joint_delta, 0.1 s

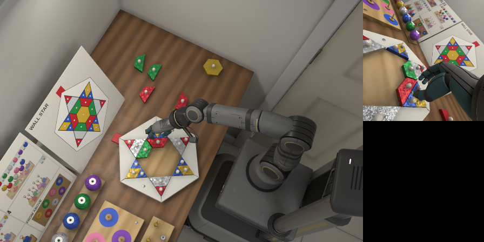R joints 12 -1 17 119 35 30 -53, 470 96 68, 5 1 -100, 85 53 5, 25, tips 13 21 105, 20 58 105, 6 58 105. Torso joints 384. Base. Camera 324 559 1461, 7 -37 -93, -90 -43 11

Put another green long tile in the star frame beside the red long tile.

R518545476433425503598501t500500500i500500500m500500500 B500500500
